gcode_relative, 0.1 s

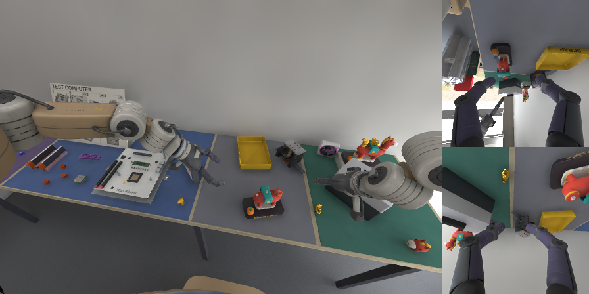R 459 -268 191, 56 0 -83, -2 100 0, 37, tips 0 -27 146, 0 27 146. L 440 86 193, 21 -63 -75, 95 31 1, 72, tips 0 45 146, 0 -44 147. Base. Camera 98 15 659, 69 13 -71, 18 -98 0

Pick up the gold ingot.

T1 G91 G1 X-3.5 Y-4.2 Z-19.1 A0.0 B-0.6 C-3.9 S37.4
T2 G91 G1 X0.0 Y10.9 Z2.0 A0.0 B0.0 C0.0 S72.4
